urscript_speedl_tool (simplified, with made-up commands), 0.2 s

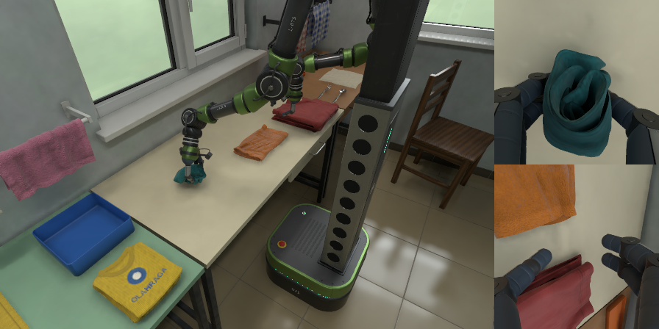R 138 693 1313, -48 81 33, -66 -59 46, 55, tips 0 -37 145, 12 35 146, -12 35 146. L -231 774 909, 1 100 2, -31 2 -95, 27, tips 0 23 146, 12 -21 147, -12 -21 147. Base. Camera 979, -2 62 78, 100 3 0

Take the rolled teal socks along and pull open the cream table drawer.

right: speedl(in_tool([0.000, 0.000, 0.000, 0.00, 0.00, 0.00]), a=5)
right: rq_move(143)
right: set_thumb([0.000, 0.000, 0.000])
right: set_index([0.000, 0.000, 0.000])
right: set_middle([0.000, 0.000, 0.000])
left: speedl(in_tool([0.011, -0.005, -0.057, 0.00, 0.00, 0.00]), a=5)
left: rq_move(203)
left: set_thumb([0.000, 0.000, 0.000])
left: set_index([0.000, 0.000, 0.000])
left: set_middle([0.000, 0.000, 0.000])
set_base([0.000, 0.000, 0.00])
